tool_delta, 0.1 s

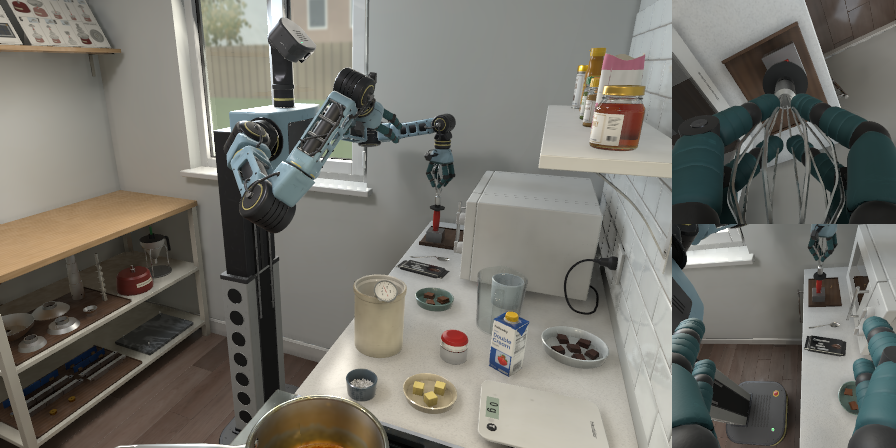R 90 149 1163, 24 48 84, 94 12 -33, 112, tips 19 -66 131, 19 66 131, -19 66 131, -19 -66 131. L 384 416 1641, 1 100 1, -64 0 77, 7, tips 19 13 129, 19 -11 130, -19 -8 130, -19 10 131. Base. Camera 650, 0 33 94, 100 1 0

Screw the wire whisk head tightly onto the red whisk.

R500501501 L499500500500500500493t499484493i501526486m501529480r501470481 B500500500
